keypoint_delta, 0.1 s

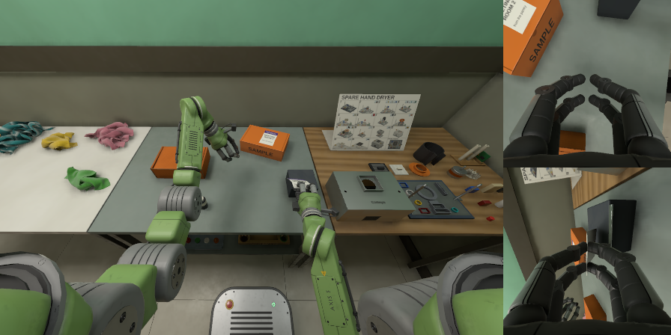R 199 553 365, 11 40 91, -5 92 -39, 0, tips 19 -4 145, 18 6 146, -18 4 146, -18 -6 146. L -80 537 526, 45 89 4, 8 0 -100, 6, tips 18 11 147, 18 -11 147, -18 -11 146, -18 10 147. Base. Head 0 50. Camera 698, 0 76 65, 100 0 0

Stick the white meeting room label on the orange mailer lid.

R443500503495491503496491504t500519489i500472482m500472482r500530481 L500500501501501494500501503t501500500i500499500m500500500r500500500 E500500
